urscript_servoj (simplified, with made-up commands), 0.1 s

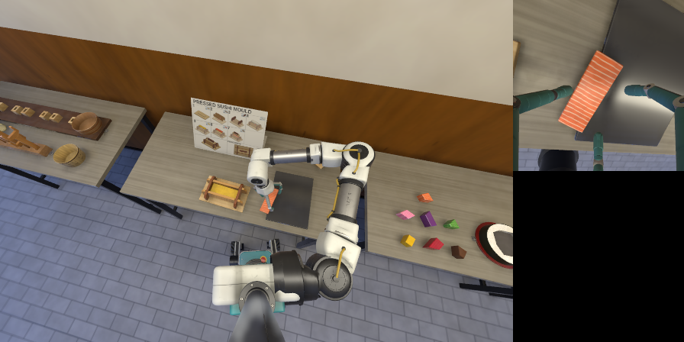R joints 99 30 -108 114 -89 89 21, 372 -97 55, -7 -24 -97, -47 -85 25, 88, tips 0 -50 200, 44 25 199, -44 25 199. Torso joints 335. Base. Camera 80 -9 1018, 43 -2 -90, -5 -100 0
servoj([1.7341, 0.5220, -1.8882, 1.9858, -1.5454, 1.5503, 0.3682])
rq_move(127)
set_thumb([0.000, -0.050, 0.200])
set_index([0.044, 0.025, 0.199])
set_middle([-0.044, 0.025, 0.199])
set_torso([0.335])
set_base([0.000, 0.000, 0.0000])

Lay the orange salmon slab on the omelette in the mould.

servoj([1.6876, 0.5197, -1.9124, 1.9727, -1.5974, 1.5112, 0.3688])
rq_move(126)
set_index([0.043, 0.025, 0.199])
set_base([0.000, 0.000, 0.0001])
